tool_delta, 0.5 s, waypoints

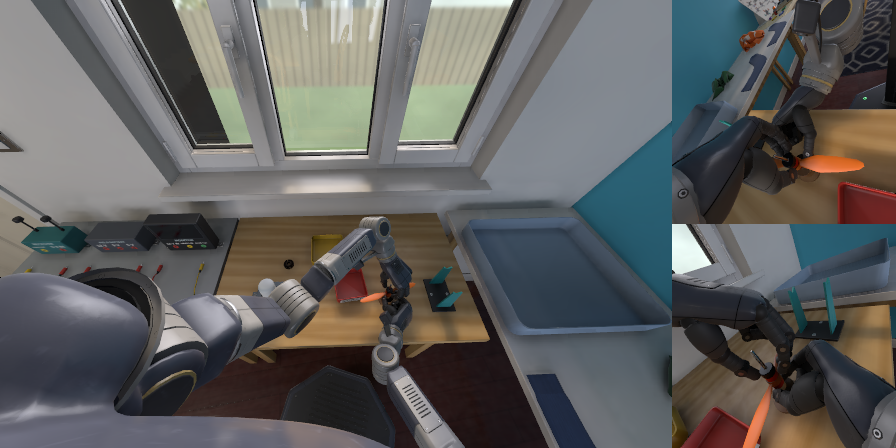R 179 745 289, -24 53 82, 96 0 28, 4, tips 15 33 124, 16 59 125, 7 45 63, -10 43 56, -22 42 51. L 177 702 295, 0 100 0, -71 0 71, 25, tips 15 -26 125, 24 -67 126, 6 -67 126, -10 -41 57, -22 -41 52. Base. Camera 786, 0 78 63, 100 0 0

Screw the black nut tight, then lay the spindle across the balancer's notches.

R500500500500500500496t505532485i507468482r500500500l500500500 L501500500500500374503t499502500i500498500m500498500r500501507l501502507
